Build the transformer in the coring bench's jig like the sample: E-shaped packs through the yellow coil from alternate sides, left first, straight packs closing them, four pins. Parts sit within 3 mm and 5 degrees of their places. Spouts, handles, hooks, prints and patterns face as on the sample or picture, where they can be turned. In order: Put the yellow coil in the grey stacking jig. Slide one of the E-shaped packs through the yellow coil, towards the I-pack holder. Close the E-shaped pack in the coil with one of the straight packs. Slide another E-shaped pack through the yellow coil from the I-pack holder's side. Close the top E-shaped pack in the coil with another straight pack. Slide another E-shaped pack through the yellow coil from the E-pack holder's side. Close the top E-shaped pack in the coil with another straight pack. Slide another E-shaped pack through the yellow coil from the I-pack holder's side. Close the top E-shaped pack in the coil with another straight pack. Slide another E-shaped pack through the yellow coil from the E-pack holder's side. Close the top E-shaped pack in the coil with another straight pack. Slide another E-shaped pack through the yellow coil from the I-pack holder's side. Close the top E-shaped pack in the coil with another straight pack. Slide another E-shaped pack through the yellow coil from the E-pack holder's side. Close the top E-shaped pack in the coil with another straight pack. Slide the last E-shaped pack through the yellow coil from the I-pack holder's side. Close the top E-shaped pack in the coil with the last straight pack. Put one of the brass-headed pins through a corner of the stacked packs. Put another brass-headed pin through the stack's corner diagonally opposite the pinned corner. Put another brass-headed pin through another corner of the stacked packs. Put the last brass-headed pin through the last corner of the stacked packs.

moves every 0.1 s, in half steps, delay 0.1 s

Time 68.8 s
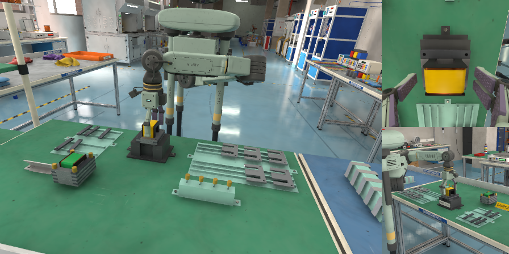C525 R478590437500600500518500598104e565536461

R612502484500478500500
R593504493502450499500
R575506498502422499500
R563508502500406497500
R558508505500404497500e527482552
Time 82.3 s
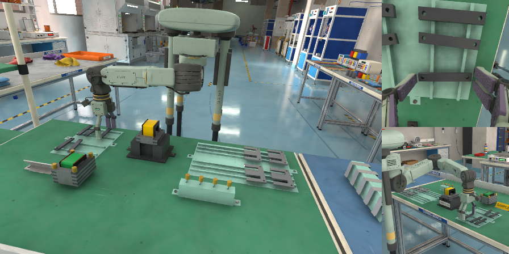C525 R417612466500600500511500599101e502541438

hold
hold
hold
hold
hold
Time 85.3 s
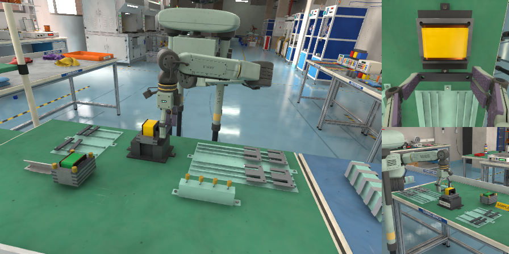C525 R484591436500600500519499598096e570541463

R491506501
hold
hold
hold
R491500501
R483500504
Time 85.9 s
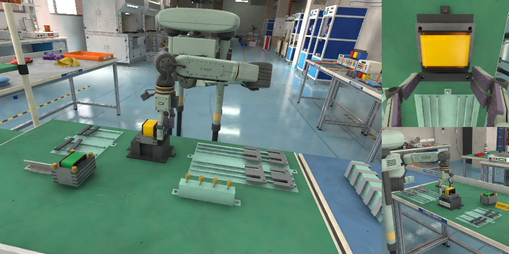C525 R483592436500600500518500598096e569541462

R481500504
R482502503
R490506503
R496508501
R500508500
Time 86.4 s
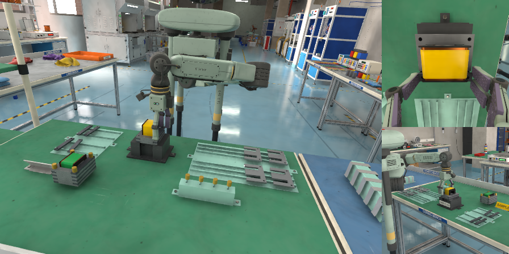C525 R479593437500600500518500598096e566541460

R500506500
R500504500
R498504501
hold
R500500500
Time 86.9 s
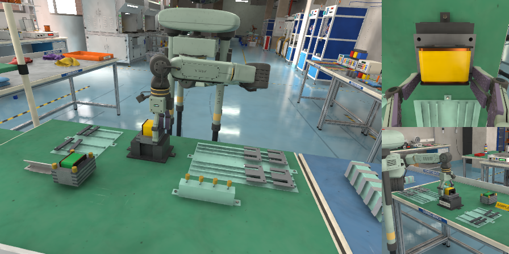C525 R479594437500600500518500598096e566541460

R500500500500500500500
hold
R500500500500500500510
R500500500500500500508
hold
hold
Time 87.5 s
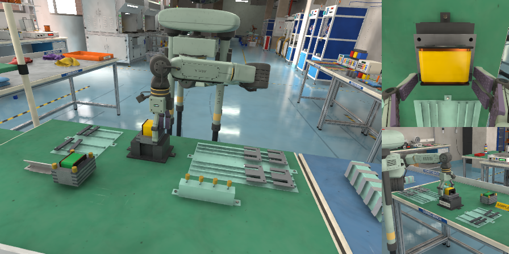C525 R479594437500600500518500598104e566541460

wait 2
R500488500
R504478499
R522474497
R544480493
R572490491
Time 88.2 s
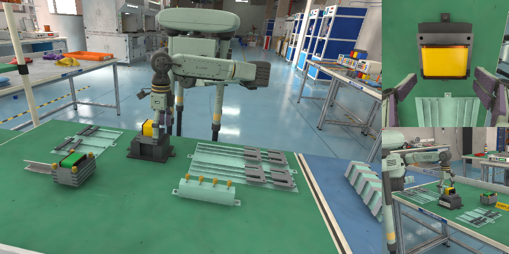C525 R482590436500600500518500598104e569540463

R590500492
R601508497
R604512502e560506585
R607514505e555490594
R606514508e549500593
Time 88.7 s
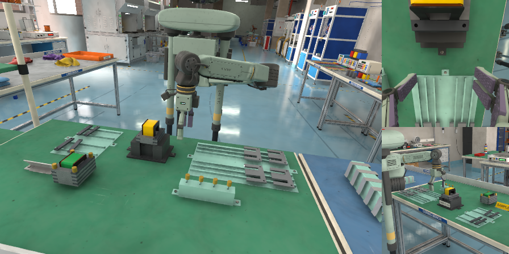C525 R509591435500600500518500598104e585543483

R606514508e543516587
R605514506
R603514507
R606514508
R606514508
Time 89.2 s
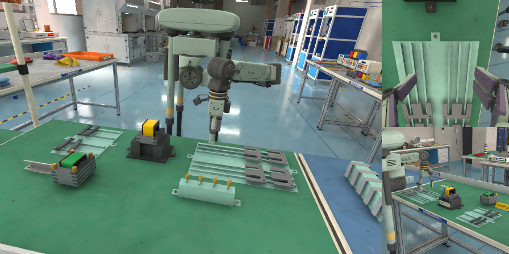C525 R534595437499600500518500598104e595548506

R605514506e512488575
R605516506e508480573
R601516507
R591524507
R574530504
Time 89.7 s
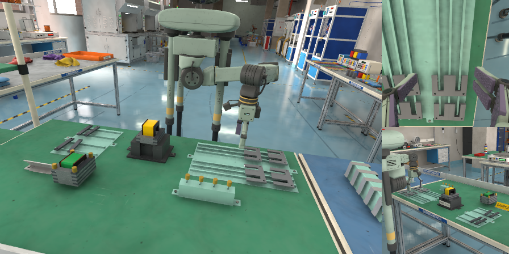C525 R562599439499600500518500598104e597549522

R544530500
R523522498
R507512500
R502506499
hold
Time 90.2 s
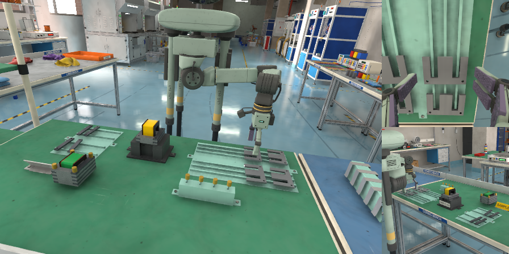C525 R570604439500600500518500598104e597552525

hold
R500500500
hold
R500502500
R500512500
R500524500
R500530500
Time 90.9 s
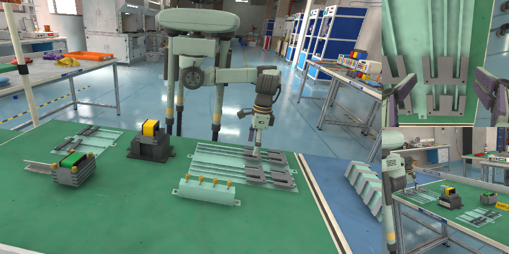C525 R570606439500600500518500598104e598553525

R500528500
R500518500
R500508500
R500504500
hold
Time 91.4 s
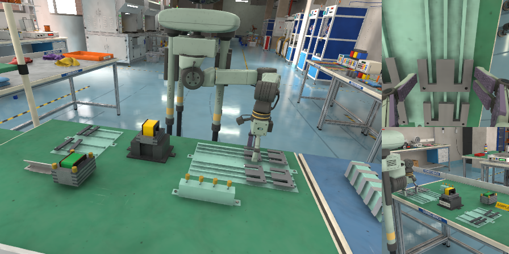C525 R570611439500600500518500598104e598555525

hold
hold
R500498500500500500482
hold
hold
hold
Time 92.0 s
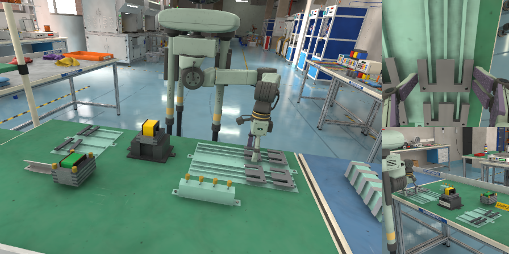C525 R570611439500600500518500598096e598555525

hold
hold
hold
hold
hold
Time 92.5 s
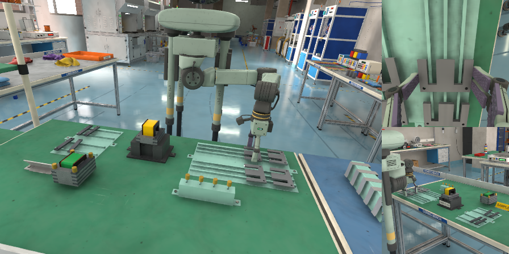C525 R570611439500600500518500598096e598555525

hold
R500490500
R497476500
R487458499
R470448496
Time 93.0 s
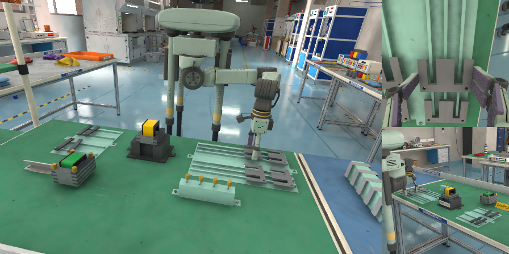C525 R569605439500600500518500598096e598553524

R441452493
R415464492
R403474491
R398476492
R397476490
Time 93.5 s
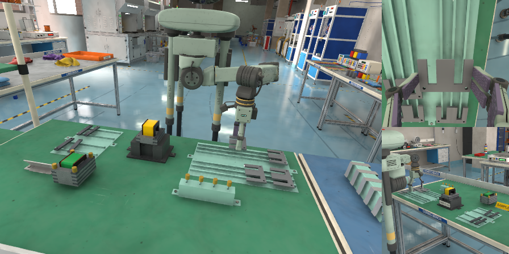C525 R548598437501600500518500598096e596546513

R395476491
R397476490
R394476489
R394474489
R396474488
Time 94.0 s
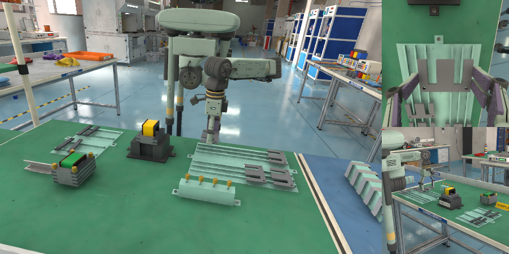C525 R521591434501600500518500598096e589538493

R395480491
R396486496
R402498501
R415506504
R439510507
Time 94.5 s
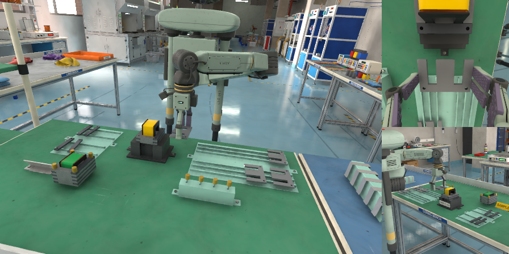C525 R495589434501600500518500598096e576532474

R462508505
R481506504
hold
hold
R500498500
hold
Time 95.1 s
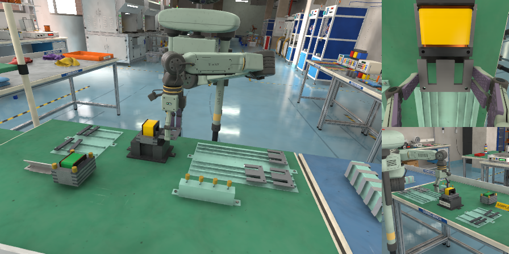C525 R490591435500600500518500598096e573532470

hold
R493502500
R484502502
R473504504
R469502505
R463500507
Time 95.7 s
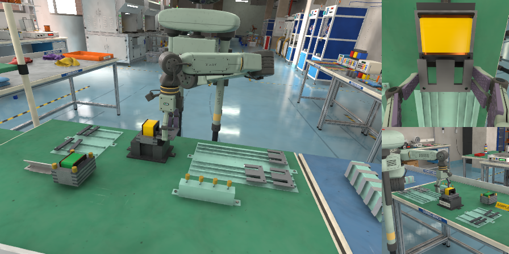C525 R485592435500600500518500598096e570531467

R459498507
R457500509
R461500508
R470500506
R479498505
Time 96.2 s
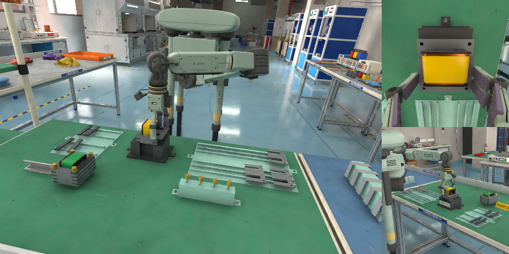C525 R476592437500600500518500598096e562530461

R487498502
R493500500
hold
hold
hold
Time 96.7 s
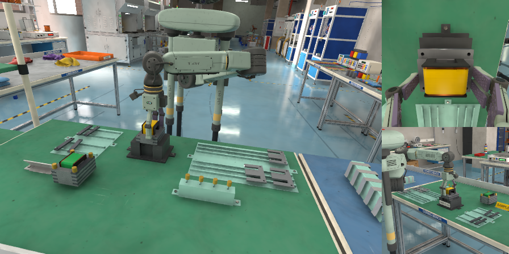C525 R473592437500600500518500598096e561529460

R500500500500500500510
R500500500500500500508
hold
hold
hold
hold
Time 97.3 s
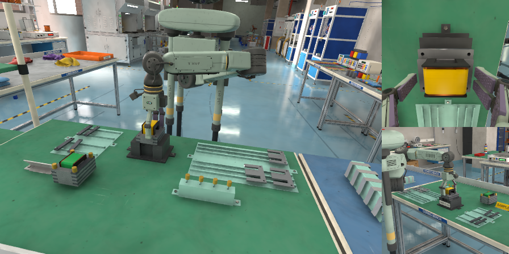C525 R473592437500600500518500598104e561529460

R498490501
R494478502
R478474503
R457480509e463494475
R428490512e440518450
R407498517e421520441
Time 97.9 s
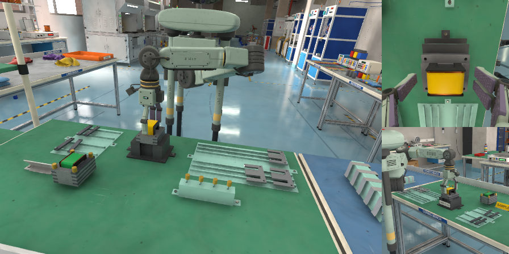C525 R467587439500600500518500598104e554529455

R399504523e408506447
R399508530
R399512540500502500500
R405518546
R408520551500504503500
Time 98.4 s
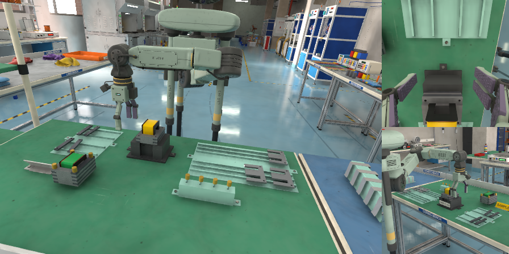C525 R441589447501600500519499598104e528528444

R409522555
R409522555
R408522553500502500500
R411522551500504500500
R411526554
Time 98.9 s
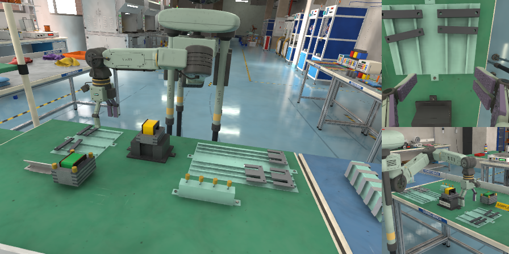C525 R417595461501600500521500598104e502529441

R424532545
R440538533500502503500
R461534518
R481526508
R493514500
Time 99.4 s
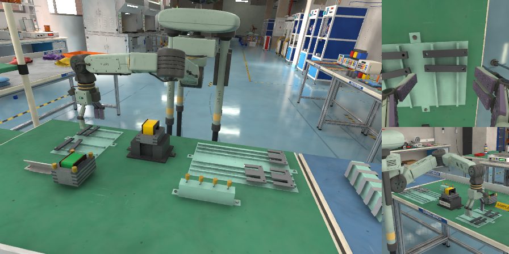C525 R401603470500600500523500597104e486533442

R497506500
R500502500500500500500
hold
R500500500
hold
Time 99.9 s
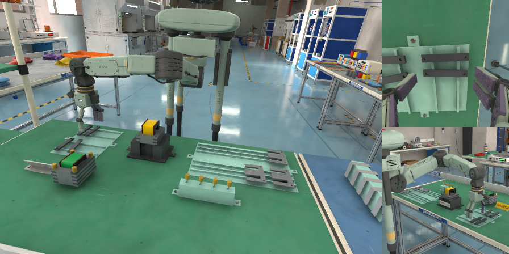C525 R400605470500600500523500597104e486534442

R500502500
R500512500
R500524500
R501530502
R501528502
R500518500
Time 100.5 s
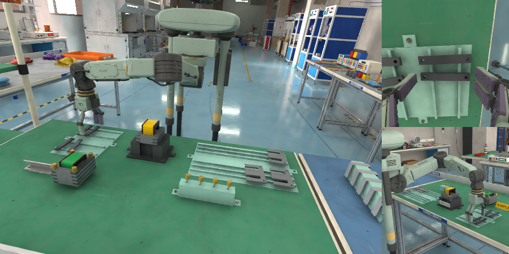C525 R401610470500600500523500597104e485536441

R499508498
hold
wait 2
R500500500500500500482
hold
hold
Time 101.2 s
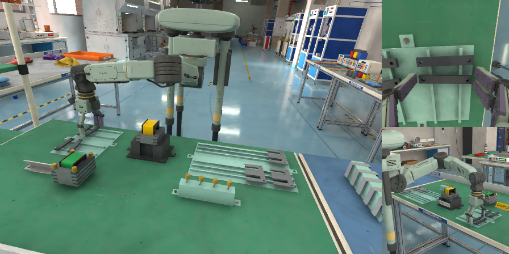C525 R400611470500600500523500597102e485537441

hold
hold
hold
hold
hold
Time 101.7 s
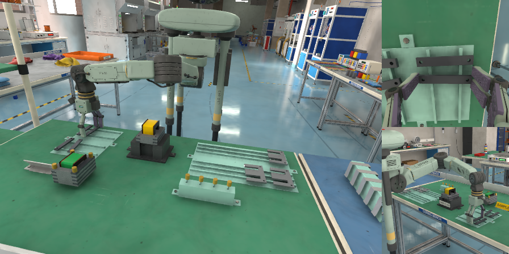C525 R400611470500600500523500597096e485537441

hold
hold
R500488500
R502476499
R513458493
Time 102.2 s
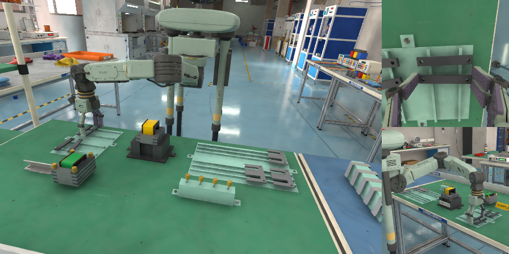C525 R400609470500600500523500597096e486536442

R525448487
R549450472500498500500
R570460460
R582468454500498500500
R587470453502498499500
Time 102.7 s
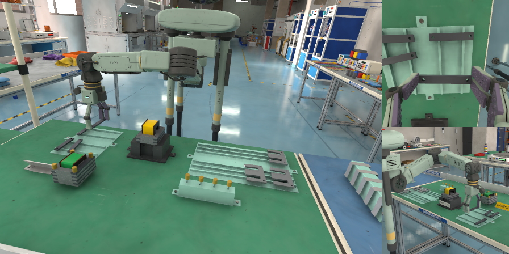C525 R415598462499600500522500598096e503530441

R587470453500496497500
R590468451
R587468450500498500500
R587470450500498500500
R591474452500496497500
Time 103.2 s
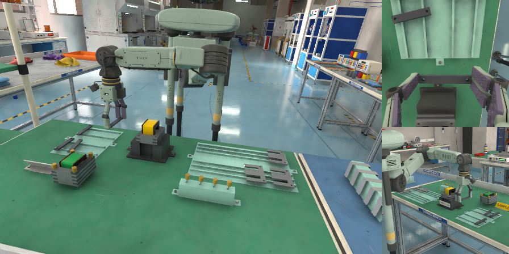C525 R438590449499600500519500598096e528527444

R590482458
R585496464
R576508473500500500500
R556512482
R535510490
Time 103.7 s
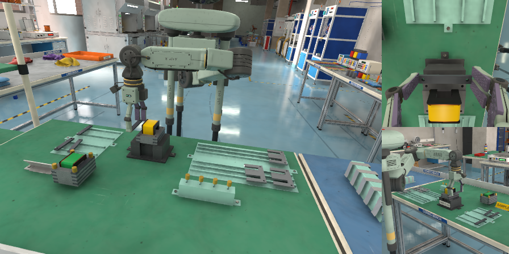C525 R458589440499600500518500598096e548530451

R516508498
R507504500
hold
hold
hold
R504502499
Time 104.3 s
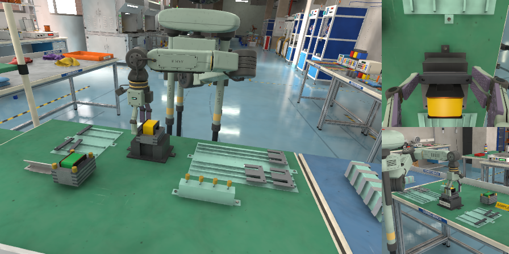C525 R460590440500600500518500598096e550531452

R510504497
R509506499
R504508499
R502508499
R502508499
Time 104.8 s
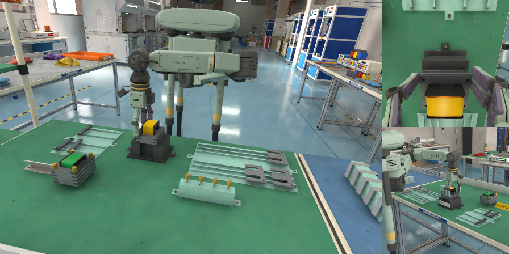C525 R462592440500600500518500598096e551531452

R500506500
hold
hold
hold
R500500500500500500510
R500500500500500500508
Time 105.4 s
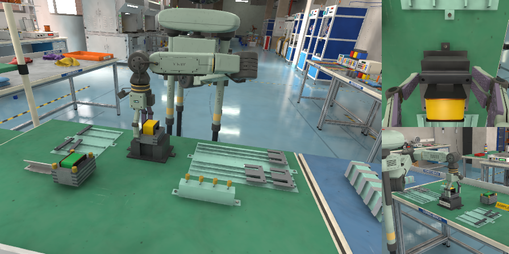C525 R462592440500600500518500598096e551532452

hold
hold
hold
hold
R503488500
R507476500
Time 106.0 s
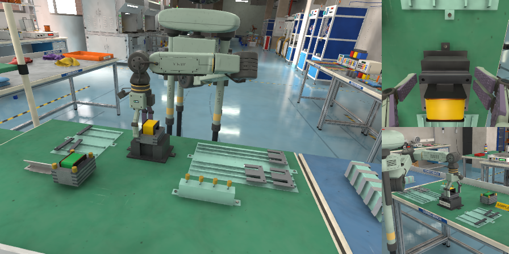C525 R462592440500600500518500598104e552532452

R525474494
R549482490
R578490486
R599496484
R608500482500496500500
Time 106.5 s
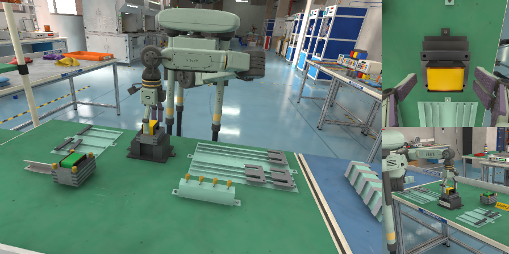C525 R477587437500600500518500598104e564532461

R611502480500488500500
R601504477500462500500
R592506474500434497500e546502558
R580510475500416497500
R569510476502410499500
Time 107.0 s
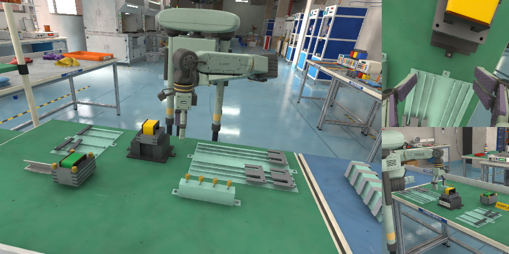C525 R504589430500600500469500595104e580535478

R567510474500406500500
R566510472499406498500
R565512474499408498500
R563512475500408500500
R566510475500408500500
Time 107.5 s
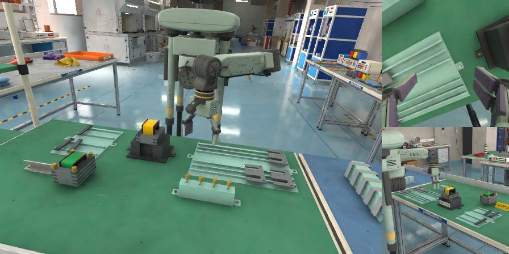C525 R520592424500600500411500546104e584531488

R566510475500408500500
R565510474499408498500e508498519
R565510474499408498500e513520511
R563512475500410500500e510516510
R565512474500408500500e504502509
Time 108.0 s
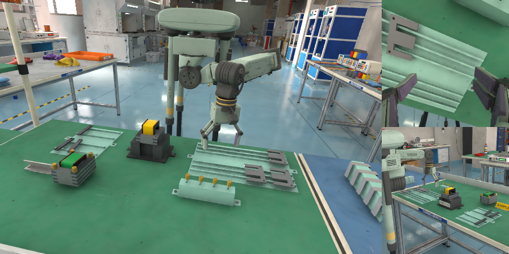C525 R537595417499600500406500465104e587531493

R565510474499408498500
R566512475499408498500
R566512475500408500500
R566514472500412500500
R566522475500428500500
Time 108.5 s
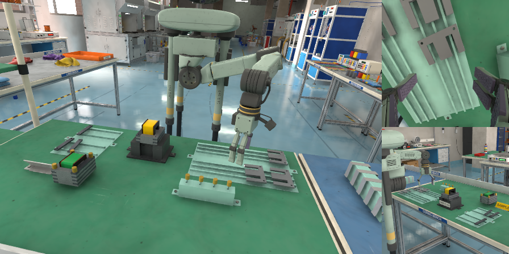C525 R554598410499600500463500407104e587529494

R563532477499446498500
R546532485499472498500
R524526493
R509518496
R503508498500500500500
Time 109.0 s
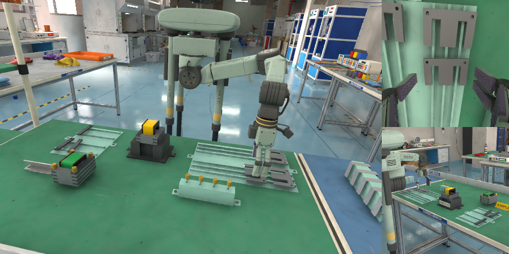C525 R564605406500600500487500401104e587532493

R500502500
hold
hold
hold
R500512500
R500524500
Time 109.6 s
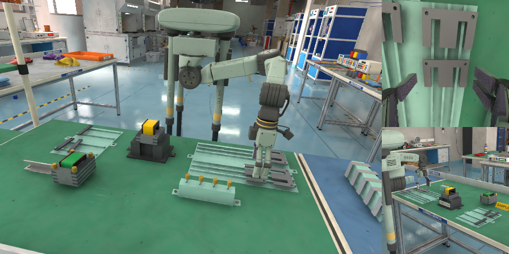C525 R564606406500600500488500401104e587533493

R499532498
R499528498
R500518500
hold
R500502500
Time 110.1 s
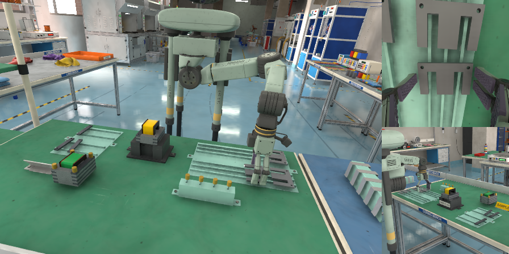C525 R564611406500600500488500401104e588536492

hold
hold
R500500500500500500482
hold
hold
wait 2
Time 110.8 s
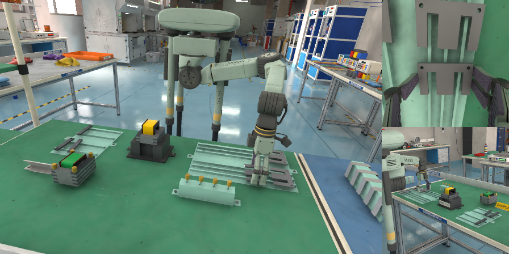C525 R564611406500600500488500401096e588536492

hold
hold
hold
hold
hold
